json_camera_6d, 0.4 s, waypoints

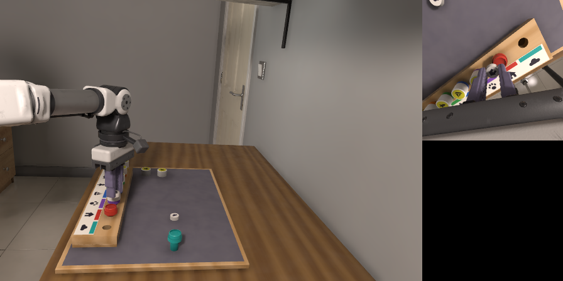R -238 122 788, -7 96 28, -28 25 -93, 21. Base. Camera 459, 9 -96 -28
{"arm": {"position": [-0.238, 0.122, 0.788], "rotation": [0.959, 0.146, -0.245, -0.276, 0.255, -0.927], "gripper": 0.021}, "base": [0.000, 0.000, 0.000]}

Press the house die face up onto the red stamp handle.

{"arm": {"position": [-0.244, 0.126, 0.774], "rotation": [0.960, 0.144, -0.241, -0.272, 0.258, -0.927], "gripper": 0.000}, "base": [0.000, 0.000, 0.000]}
